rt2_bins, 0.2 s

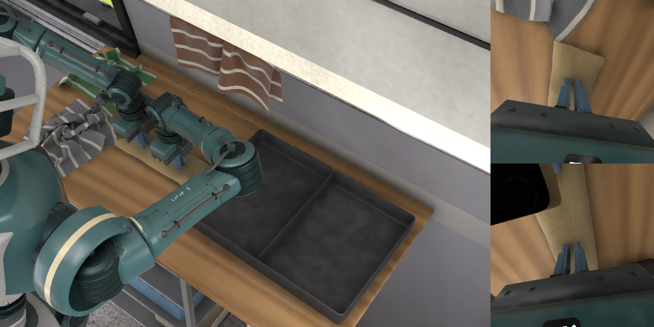R 473 -21 29, 12 -1 -99, 99 -2 12, 9. L 472 96 30, 13 0 -99, 99 -1 13, 9. Base. Camera -255 -763 1290, 51 38 -78, 60 -80 0

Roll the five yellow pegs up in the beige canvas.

0 134 128 128 128 128 128 233 134 128 128 128 128 128 233 128 128 128
